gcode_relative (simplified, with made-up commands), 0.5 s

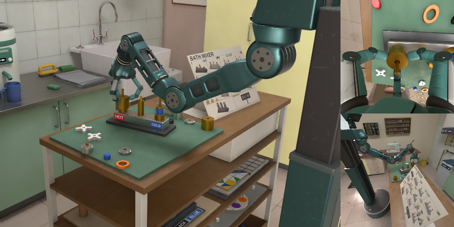R 658 42 103, 1 0 -100, -99 16 -1, 45, tips 0 -32 137, 27 16 137, -25 14 137. Base. Camera -417 900 568, 65 -68 -35, -71 -70 4

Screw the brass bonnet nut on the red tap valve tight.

G91 G1 X-0.3 Y0.2 Z0.2 A-0.2 B0.0 C-19.2 S26.0
M100 (thumb) 0.0 9.8 -4.2
M100 (index) -11.8 -6.4 -6.9
M100 (middle) 11.7 -6.0 -7.2
